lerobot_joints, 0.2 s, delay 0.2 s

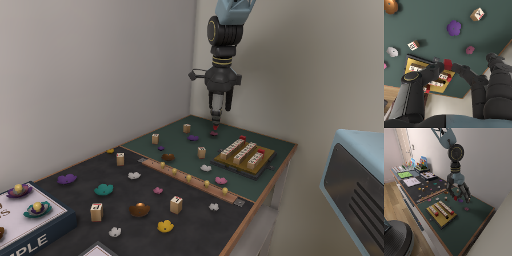R joints -39 47 -13 95 9 33 29, 720 347 114, 14 -2 -99, 99 -10 14, 14, tips 0 -20 175, 30 95 176, 0 17 177, -30 95 177. Torso joints 586. Base. Camera -102 374 394, 93 6 -37, 9 -99 6
{"j1.pos": -39.0, "j2.pos": 47.2, "j3.pos": -13.4, "j4.pos": 94.6, "j5.pos": 8.6, "j6.pos": 33.1, "j7.pos": 29.2, "grip.pos": 9, "thumb_x.pos": 0.0, "thumb_y.pos": -20.1, "thumb_z.pos": 175.0, "index_x.pos": 30.3, "index_y.pos": 95.1, "index_z.pos": 176.4, "middle_x.pos": 0.0, "middle_y.pos": 16.9, "middle_z.pos": 177.4, "ring_x.pos": -30.3, "ring_y.pos": 94.6, "ring_z.pos": 176.6, "t1.pos": 585.8, "forward.pos": 0.0, "left.pos": 0.0, "turn_left.pos": 0.0}

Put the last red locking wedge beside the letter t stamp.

{"j1.pos": -24.1, "j2.pos": 42.4, "j3.pos": -0.5, "j4.pos": 102.6, "j5.pos": 0.1, "j6.pos": 25.4, "j7.pos": -2.8, "grip.pos": 0, "thumb_x.pos": 0.0, "thumb_y.pos": -1.8, "thumb_z.pos": 167.3, "index_x.pos": 30.3, "index_y.pos": 95.8, "index_z.pos": 175.9, "middle_x.pos": 0.0, "middle_y.pos": -9.9, "middle_z.pos": 164.3, "ring_x.pos": -30.3, "ring_y.pos": 94.5, "ring_z.pos": 176.7, "t1.pos": 585.7, "forward.pos": -0.1, "left.pos": 0.0, "turn_left.pos": 0.0}
